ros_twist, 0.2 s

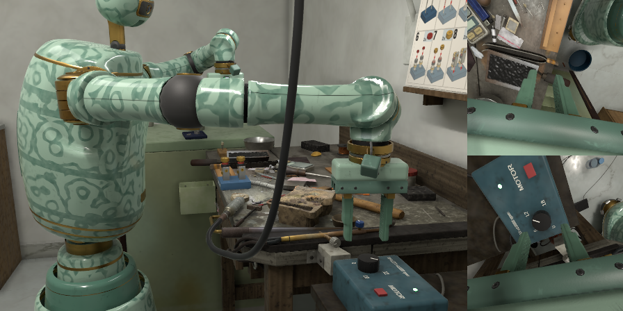R 631 -477 83, -1 0 -100, -100 2 1, 48. L 380 262 196, -1 1 -100, -99 -16 1, 26. Base. Camera 431 -1193 376, -2 98 -22, 100 1 -2

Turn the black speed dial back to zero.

right_twist: {linear: {x: 0.014, y: -0.019, z: -0.001}, angular: {x: -0.01, y: 0.00, z: 0.01}}
right_gripper: {position: 0.048}
left_twist: {linear: {x: 0.000, y: 0.000, z: 0.000}, angular: {x: 0.00, y: 0.00, z: 0.00}}
left_gripper: {position: 0.027}
cmd_vel: {linear: {x: 0.000, y: 0.000}, angular: {z: 0.00}}
